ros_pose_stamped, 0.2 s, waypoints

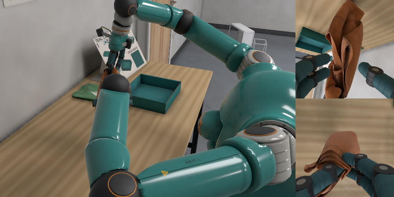R 534 -109 1154, 25 -7 -97, -1 -100 7, 0, tips 0 -8 146, 12 4 147, -12 6 147. L 477 29 1097, 35 -70 -62, 87 49 -6, 40, tips 0 28 145, 12 -29 146, -12 -28 146. Base. Camera 157 742 1548, 24 -84 -48, -96 -29 3
right_pose: {position: {x: 0.5338, y: -0.1087, z: 1.1539}, orientation: {x: 0.992, y: -0.002, z: 0.124, w: 0.035}}
right_gripper: {position: 0.0000}
right_thumb: {thumb_x: 0.0000, thumb_y: -0.0080, thumb_z: 0.1458}
right_index: {index_x: 0.0115, index_y: 0.0041, index_z: 0.1470}
right_middle: {middle_x: -0.0115, middle_y: 0.0062, middle_z: 0.1469}
left_pose: {position: {x: 0.4769, y: 0.0286, z: 1.0972}, orientation: {x: 0.445, y: 0.783, z: -0.241, w: 0.361}}
left_gripper: {position: 0.0398}
left_thumb: {thumb_x: 0.0000, thumb_y: 0.0284, thumb_z: 0.1451}
left_index: {index_x: 0.0115, index_y: -0.0286, index_z: 0.1463}
left_middle: {middle_x: -0.0115, middle_y: -0.0284, middle_z: 0.1462}
base: {forward: 0.0000, left: 0.0000, turn_left: 0.000}

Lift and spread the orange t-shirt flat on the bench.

right_pose: {position: {x: 0.5339, y: -0.1087, z: 1.1542}, orientation: {x: 0.992, y: -0.002, z: 0.124, w: 0.035}}
right_thumb: {thumb_x: 0.0000, thumb_y: 0.0250, thumb_z: 0.1240}
right_index: {index_x: 0.0115, index_y: -0.0224, index_z: 0.1312}
right_middle: {middle_x: -0.0115, middle_y: -0.0196, middle_z: 0.1321}
left_pose: {position: {x: 0.4895, y: 0.0184, z: 1.0862}, orientation: {x: 0.484, y: 0.760, z: -0.258, w: 0.349}}
left_gripper: {position: 0.0260}
left_thumb: {thumb_x: 0.0000, thumb_y: 0.0167, thumb_z: 0.1417}
left_index: {index_x: 0.0115, index_y: -0.0193, index_z: 0.1444}
left_middle: {middle_x: -0.0115, middle_y: -0.0190, middle_z: 0.1443}
base: {forward: 0.0000, left: -0.0002, turn_left: 0.000}
